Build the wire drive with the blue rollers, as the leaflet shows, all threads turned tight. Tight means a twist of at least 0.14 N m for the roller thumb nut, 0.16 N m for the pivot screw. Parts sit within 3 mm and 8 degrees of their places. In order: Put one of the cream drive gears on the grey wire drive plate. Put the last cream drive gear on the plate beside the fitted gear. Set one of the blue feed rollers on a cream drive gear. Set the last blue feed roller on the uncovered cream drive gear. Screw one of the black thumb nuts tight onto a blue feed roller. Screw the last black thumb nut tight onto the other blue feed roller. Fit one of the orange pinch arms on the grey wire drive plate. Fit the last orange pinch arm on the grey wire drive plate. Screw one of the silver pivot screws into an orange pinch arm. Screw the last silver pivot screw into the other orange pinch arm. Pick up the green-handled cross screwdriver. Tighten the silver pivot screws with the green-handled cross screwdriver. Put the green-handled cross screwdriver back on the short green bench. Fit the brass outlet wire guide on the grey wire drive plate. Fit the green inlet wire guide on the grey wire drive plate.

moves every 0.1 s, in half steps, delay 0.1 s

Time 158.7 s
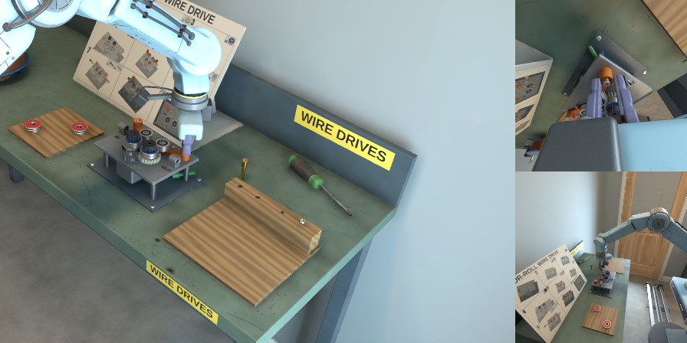C536 R488658480501600499525499403018e438568430

R493500495500386502500
R495498495500386502500
R495498493500386502500
R497500493502384502500
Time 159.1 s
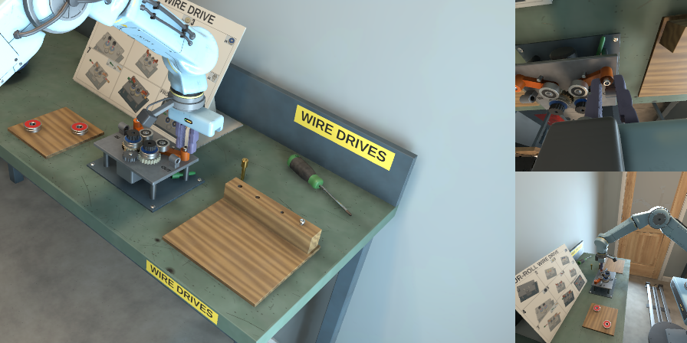C536 R486658479500600499590499456018e443566424

R499500492502384502500
R500500492500386500500
R502500491500388500500
R503500493500392502500
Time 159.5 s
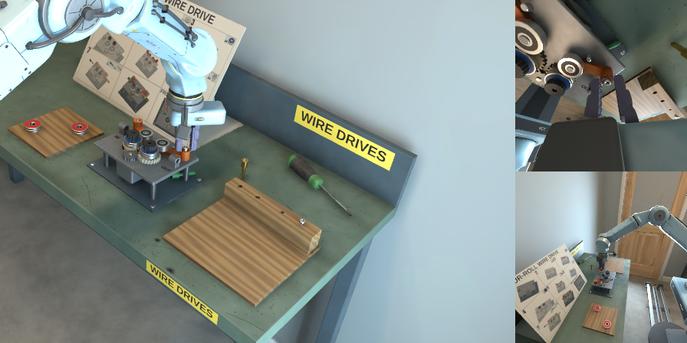C536 R486658477500600499592500540018e449565418

R505500495500406502500
R504500497502428500500
R504502501502458500500
R503502504500486500482
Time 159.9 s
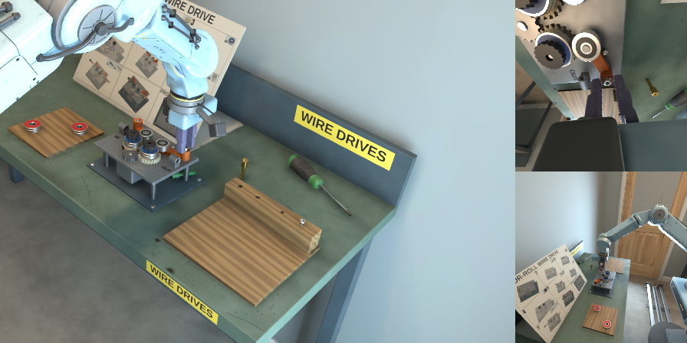C536 R487658476501600500551500586018e454566414

hold
R500500502
hold
hold
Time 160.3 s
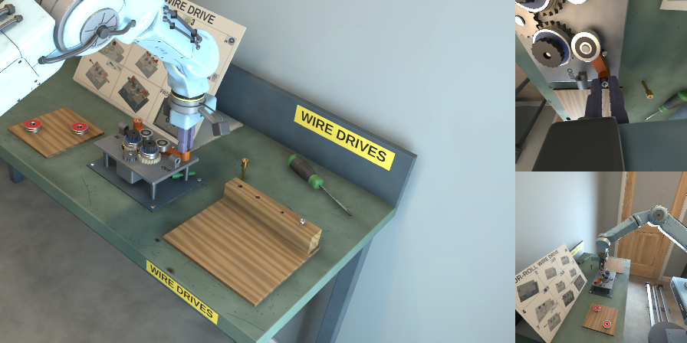C536 R487658477501600499548500588010e455567414

hold
R500500498500506500500
R500500498500530500500
R498502500500560500500
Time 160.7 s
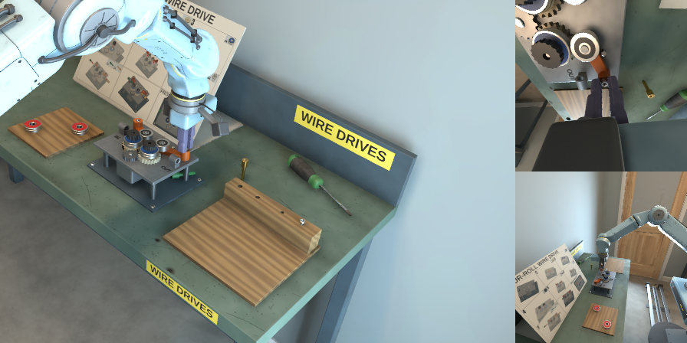C536 R487658477501600500552500585009e454567414

R498502500498586500500
R498502502498606500500
R498502502498614500500
R498502502498614498500
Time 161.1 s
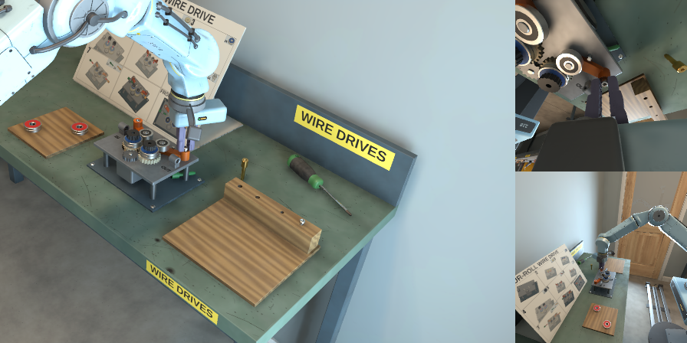C536 R487658478500600500594500534009e451566418

R500502502498614498500
R502502502498618498500
R502502502498622500500
R504502501498622500500
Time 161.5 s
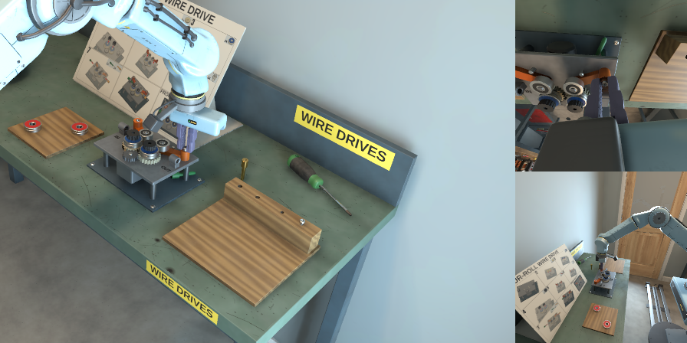C536 R487658479500600500587500451009e445566423

R504502499498618498500
R504504499498618498500
R506504497498622500500
R506504497498622500500
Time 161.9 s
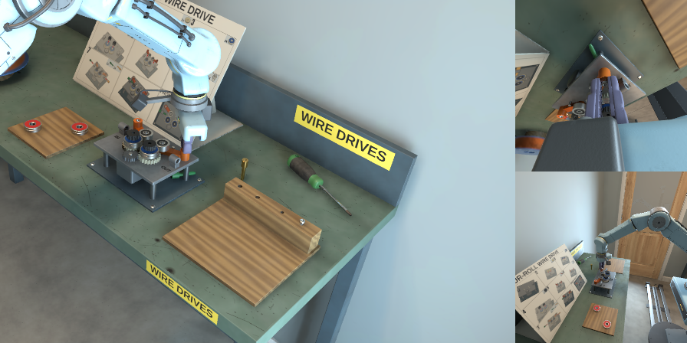C536 R488658479500600500516500401009e438567429

R505504495498620498500
R505504495498620498500
R503504493498620500500
R503504493500618498500
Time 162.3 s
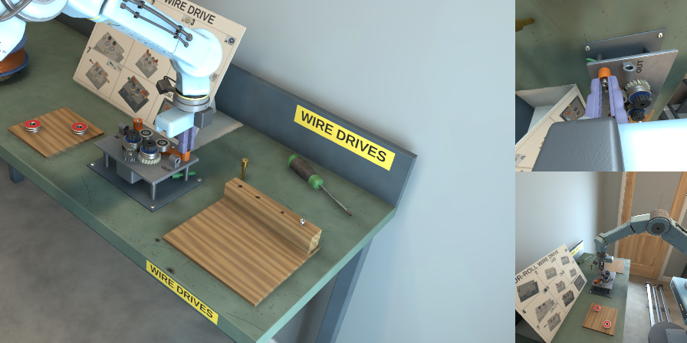C536 R489658479500600500433500426009e432570434

R502504491498618498500
R502504491498620498500
R500504492500620498500
R500506492498622498500
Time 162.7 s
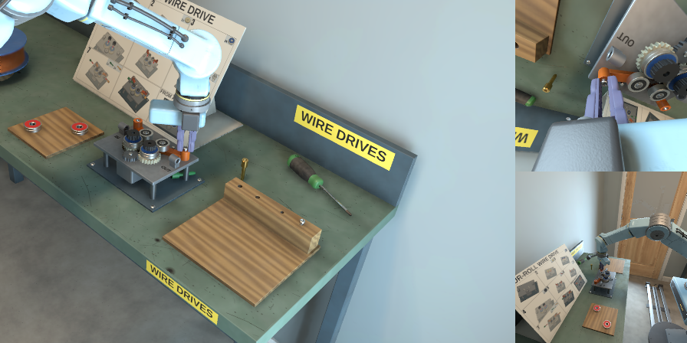C536 R489658478500600500400500493009e426573440

R499506492498622500500
R499506492498618498500
R499506494498602498500
R499506494498584498500
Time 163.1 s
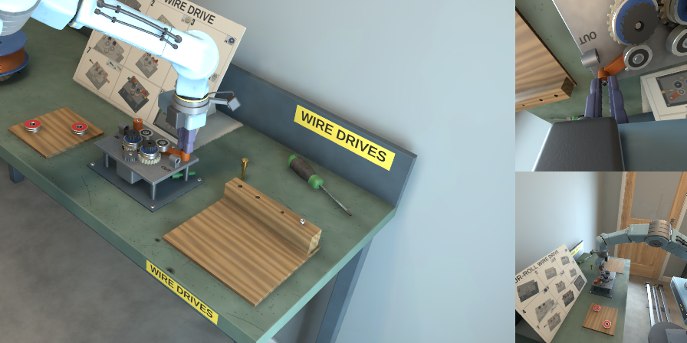C536 R489658477500600500432500574009e419579445

R499506494498552498500
R501506496
R501506496498504500500
hold
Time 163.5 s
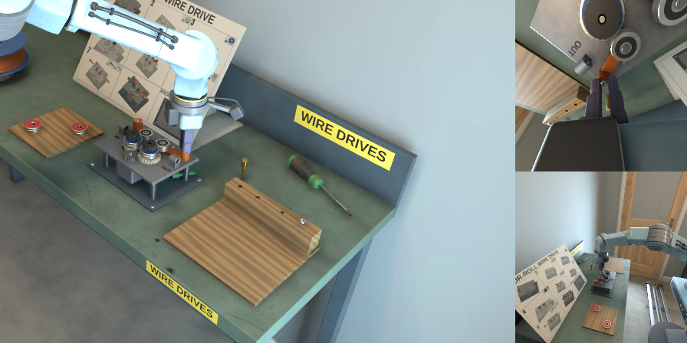C536 R488658477500600500467500594010e416582448

R500500500500500500500
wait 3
R500500500500500500510
R500500500500500500508
hold
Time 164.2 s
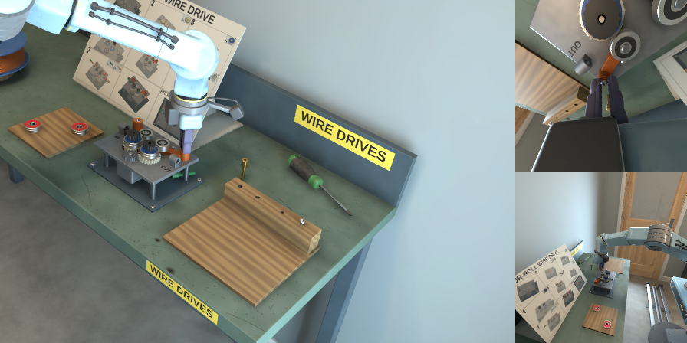C536 R488658477500600500467500594010e416582448

hold
hold
R502500498498482500500
R507502493498456500500
